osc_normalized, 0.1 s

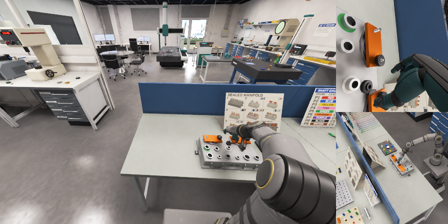R 492 -182 134, 23 -34 -91, 83 57 0, 41, tips 13 3 105, 13 76 105, 5 37 62. Base. Camera 27 163 638, 81 4 -59, 5 -100 0

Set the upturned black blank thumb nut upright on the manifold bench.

[0.000, 0.004, -0.013, 0.001, 0.000, -0.024, 0.17, 0.000, -0.025, 0.000, 0.000, 0.035, 0.000, 0.000, 0.000, 0.000, 0.000, 0.000, 0.000]
